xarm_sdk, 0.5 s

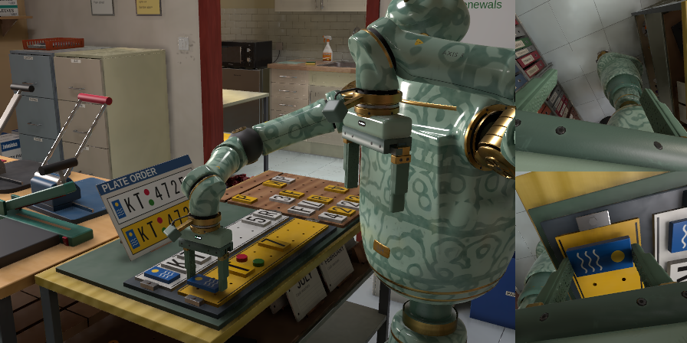R 512 -119 59, 0 1 -100, 56 -83 -1, 75. L 365 266 357, 0 0 -100, 0 -100 0, 110. Base. Camera 839 952 629, -37 -89 -28, -92 39 -1
right.set_servo_cartesian([512.2, -118.6, 59.1, -179.7, -0.4, 34.4])
right.set_gripper_position(579)
left.set_servo_cartesian([364.6, 266.1, 356.9, 180.0, 0.1, 0.0])
left.set_gripper_position(850)
base.move(0.0, 0.0, 0.0)

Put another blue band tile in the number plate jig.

right.set_servo_cartesian([513.0, -118.5, 54.9, -179.6, -0.3, 34.2])
right.set_gripper_position(502)
left.set_servo_cartesian([364.4, 266.0, 356.8, 180.0, 0.1, 0.0])
base.move(0.2, 0.1, 0.0)
